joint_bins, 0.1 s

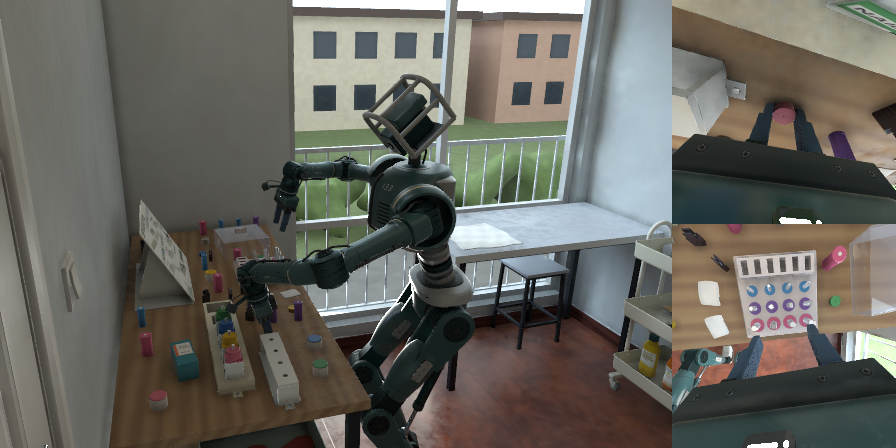R joints 73 69 -67 118 -105 90 26, 444 -317 200, 26 -4 -96, 33 -94 13, 62. L joints 74 29 -96 75 92 -80 59, 481 155 16, -22 -6 -97, 24 -97 0, 29. Torso joints 372. Base. Camera 431 1626 853, -9 -94 -32, -100 10 1

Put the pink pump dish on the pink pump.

128 128 128 128 128 128 128 144 131 129 126 130 131 127 129 34 128 128 128 128
